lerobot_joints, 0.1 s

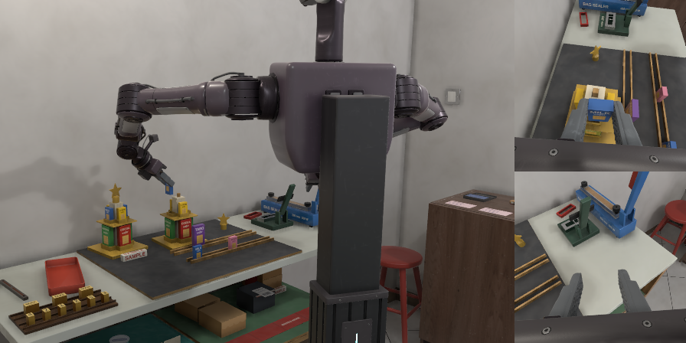R joints 73 51 -110 128 -24 -78 -51, 464 -142 231, 79 -9 -61, -11 -99 1, 43. L joints 85 61 -108 65 -34 44 -131, 617 357 244, 35 -65 -67, -88 -47 0, 29. Torso joints 871. Base. Camera -1244 564 653, 94 -27 -19, -27 -96 1
{"right_j1.pos": 72.5, "right_j2.pos": 51.3, "right_j3.pos": -110.1, "right_j4.pos": 128.3, "right_j5.pos": -24.3, "right_j6.pos": -78.4, "right_j7.pos": -50.6, "right_grip.pos": 40, "left_j1.pos": 84.9, "left_j2.pos": 61.3, "left_j3.pos": -108.2, "left_j4.pos": 64.9, "left_j5.pos": -33.5, "left_j6.pos": 43.8, "left_j7.pos": -130.5, "left_grip.pos": 26, "t1.pos": 871.1, "forward.pos": 0.0, "left.pos": 0.0, "turn_left.pos": 0.0}

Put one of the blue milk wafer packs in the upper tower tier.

{"right_j1.pos": 72.7, "right_j2.pos": 51.4, "right_j3.pos": -110.3, "right_j4.pos": 128.4, "right_j5.pos": -24.2, "right_j6.pos": -78.4, "right_j7.pos": -50.5, "right_grip.pos": 40, "left_j1.pos": 82.8, "left_j2.pos": 54.7, "left_j3.pos": -111.3, "left_j4.pos": 53.7, "left_j5.pos": -32.6, "left_j6.pos": 51.6, "left_j7.pos": -134.8, "left_grip.pos": 25, "t1.pos": 871.1, "forward.pos": 0.0, "left.pos": 0.0, "turn_left.pos": 0.0}
